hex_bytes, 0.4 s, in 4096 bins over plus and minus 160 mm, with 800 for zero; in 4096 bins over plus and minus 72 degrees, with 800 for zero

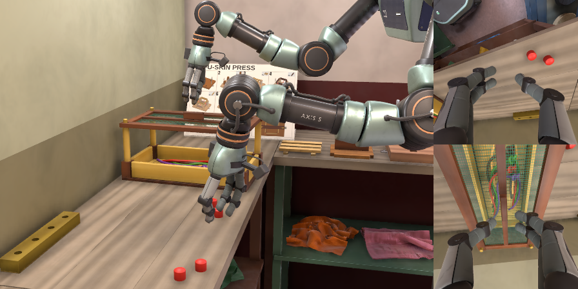R -67 245 1456, -18 98 1, -27 -4 -96, 32, tips 0 -25 146, 12 24 147, -12 24 147. L 1 380 935, -17 97 16, -60 3 -80, 32, tips 0 25 145, 12 -24 147, -12 -24 147. Base. Camera 1278, 0 26 97, 100 0 0

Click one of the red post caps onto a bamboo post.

8008007FC800800800BF58008008008008008008008008008A6ACC98980584C737BF2800800800800800800800800800800800800
